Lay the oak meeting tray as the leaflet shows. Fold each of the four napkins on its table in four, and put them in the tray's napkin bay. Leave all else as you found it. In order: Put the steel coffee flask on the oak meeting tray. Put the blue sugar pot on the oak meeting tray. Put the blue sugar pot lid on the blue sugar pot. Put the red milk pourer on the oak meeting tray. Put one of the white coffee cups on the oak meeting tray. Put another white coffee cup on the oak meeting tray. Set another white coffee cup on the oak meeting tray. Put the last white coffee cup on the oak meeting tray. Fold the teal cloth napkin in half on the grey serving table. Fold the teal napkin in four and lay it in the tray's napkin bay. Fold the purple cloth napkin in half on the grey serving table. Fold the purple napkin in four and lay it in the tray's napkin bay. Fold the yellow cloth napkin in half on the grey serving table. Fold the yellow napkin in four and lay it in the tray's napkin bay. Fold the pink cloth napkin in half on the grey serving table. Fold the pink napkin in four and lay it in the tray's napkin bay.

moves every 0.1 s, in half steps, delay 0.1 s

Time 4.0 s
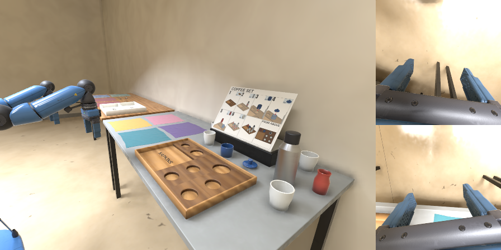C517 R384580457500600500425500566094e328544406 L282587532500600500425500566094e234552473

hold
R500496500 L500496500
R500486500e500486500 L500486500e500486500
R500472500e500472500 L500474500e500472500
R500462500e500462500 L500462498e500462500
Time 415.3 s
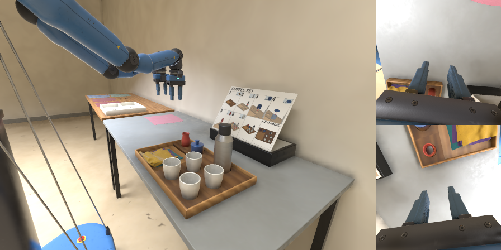C517 R486540497500600499413500451039e441490432 L460539546501600500588499548039e397501501

L498500502 B509520500
B512528501
B515536501
R498502509 B518543501
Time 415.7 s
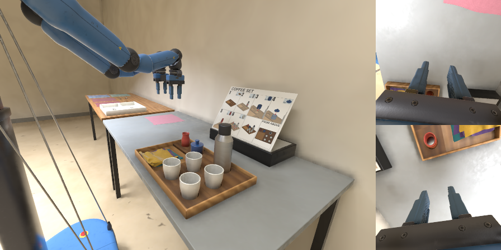C517 R484540510500600500413500451039e439490445 L458539559501600501588499548039e395501513

B521549500
B523553500
B524557501
B525560501
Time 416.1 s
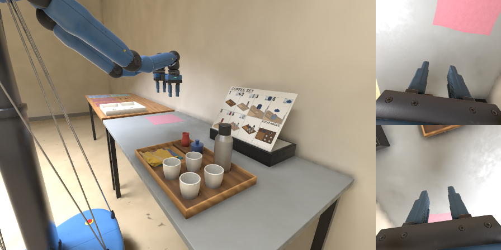C517 R481540532500600499413500451039e437490463 L454539581501600500587499548039e392501531

B526562501
B527562501
B527562501
B526561501
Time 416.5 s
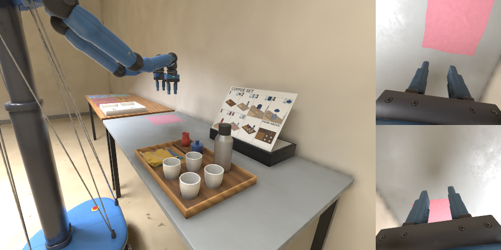C517 R475540562501600499413500451039e432490493 L449540611501600500587499549039e387501561

B525559501
B523554501
B521550500
B519545500
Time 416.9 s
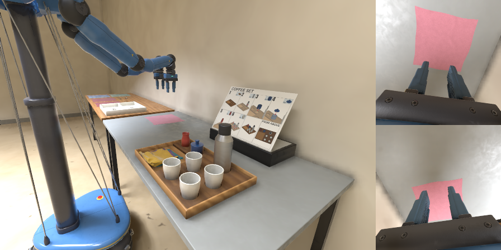C517 R471540591500600499413500451039e427490521 L444540639501600500587499549039e382501589

B516538501
B513531501
B510523500
B507516500
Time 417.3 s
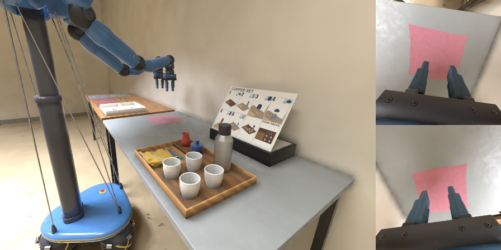C517 R467540609501600499413500451039e423490543 L440540658501600500587499549039e378501610

hold
hold
hold
hold
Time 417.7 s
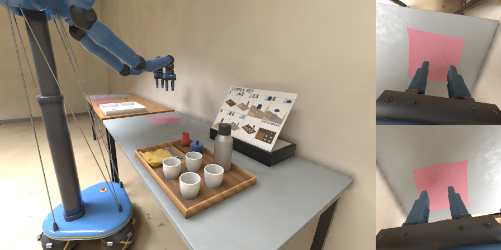C517 R467540611500600499413500450039e423490545 L440540659501600500587499549039e378501612

hold
hold
B500500500
R500504502 L500504502
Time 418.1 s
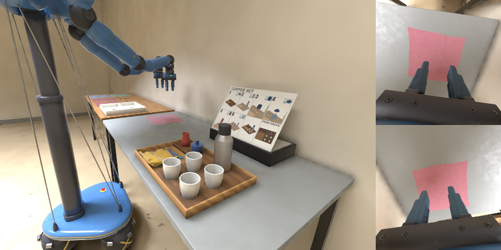C517 R467540610500600499413500450039e423490544 L440540659501600500587499549039e378501612

R500512498e500512500 L499510496e500512500
R499522496e500528500 L499522496e500528500
R499534496e500540500 L500534498e500538500
R500544500e500542500 L500544502e500540500
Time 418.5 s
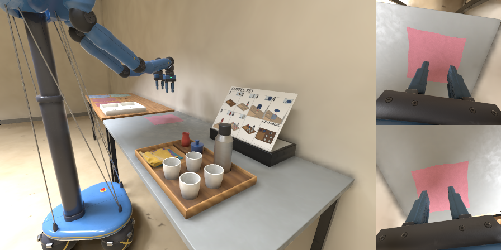C517 R467545610500600499413500450039e423495544 L440545658501600500587499549039e378506612

R500552502e500542500 L500554502e498542498
R500548502e500540500 L500548500e498542498
R500540500e500540500 L500538500e500540500
R500536498e500540500 L500536498e500540500
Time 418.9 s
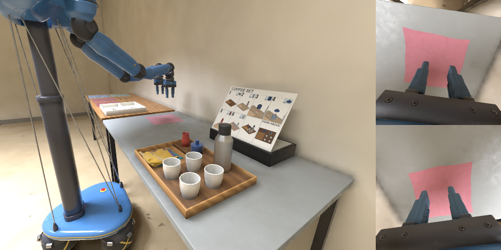C517 R467556610500600499413500450039e423504544 L440555659501600500587499549039e377515612

R500538498e500540500 L500538498e500540500
R500538498e500540500 L500536498e500540500
R500538500e500540500 L500538500e500540500
R500540500e500540500 L500540500e500540500
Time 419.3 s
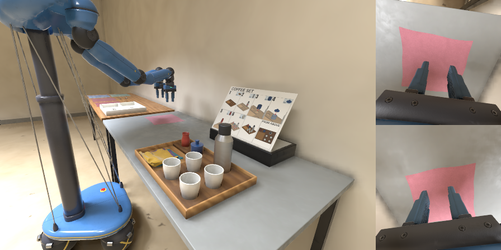C517 R467564610500600499413500450039e423511544 L440563658501600500587499549039e377522612

R498536500e500540500 L500538500e500540500
R498538500e500540500 L500540500e500540500
R500540500e500540500 L500538500e500540500
R500540500e500540500 L498538500e500540500
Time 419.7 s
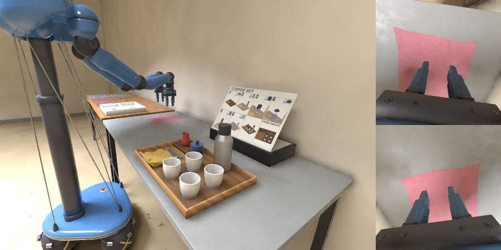C517 R467574610500600499413500450039e423522544 L440573658501600500587499549039e377533612

R500540498e500540500 L500538500e500540500
R500538498e500540500 L500538500e500540500
R500534500e500540500 L500536498e500540500
R500528500e500540502 L500530498e500540502
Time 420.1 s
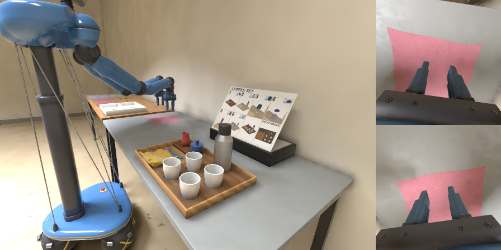C517 R467582610500600499413500450039e423531544 L440582658501600500587499549039e377542612

R500520500e500530500 L500520500e502530502
hold
hold
L498500498
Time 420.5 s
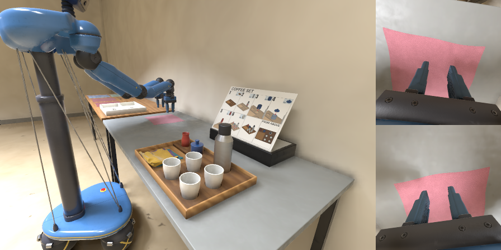C517 R467585610500600499413500450039e423535544 L440584659501600500587499549039e378546612

hold
hold
R498512500 L498512500
R494524501 L494524501
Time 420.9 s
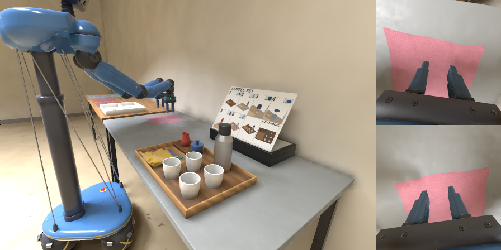C517 R467586610500600499413500450039e423535544 L440585658501600500587499549039e377546612

R493538504500498500500 L490538502500498500500
R491548504 L486548503
R491550504500498500500 L486552503500498500500
R491548504 L488550503
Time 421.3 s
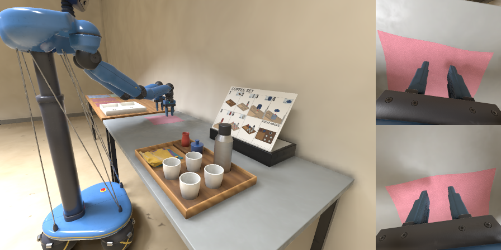C517 R466594611500600499414500450039e422536544 L438594659501600500587499550039e375549611

R495538503 L493540504
R497528503 L496530501
R498524500 L498526498
R500524500 L500524500
